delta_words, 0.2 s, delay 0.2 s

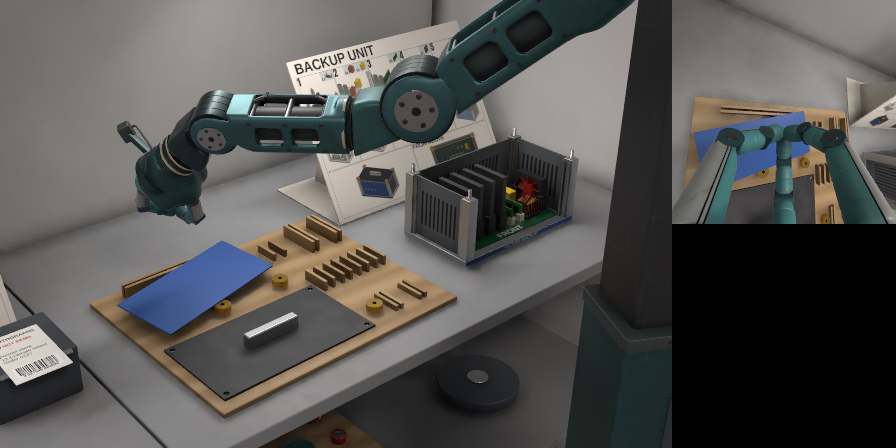R -240 657 1316, -8 77 63, 96 -13 27, 0, tips 0 -9 149, 7 4 148, -6 4 148. Base. Camera 816, 0 46 89, 100 1 0

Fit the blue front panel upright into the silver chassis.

R right 0 tipaway 0 open 5t500498503i504502504m497502504
